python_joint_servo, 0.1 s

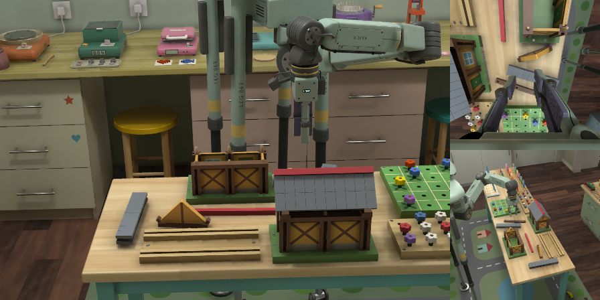R joints -38 103 69 122 67 100 23, 562 -163 181, -1 0 -100, -93 37 1, 35. Torso joints 586. Base. Camera 1923 -882 831, -85 32 -41, 37 93 -3
arm.servo_j([-0.659, 1.802, 1.202, 2.124, 1.170, 1.753, 0.403])
arm.gripper.move(0.035)
torso.move(0.586)
base.move(0.000, 0.000, 0.000)

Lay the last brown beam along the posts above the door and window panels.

arm.servo_j([-0.656, 1.803, 1.203, 2.124, 1.170, 1.753, 0.401])
base.move(0.008, 0.018, 0.000)
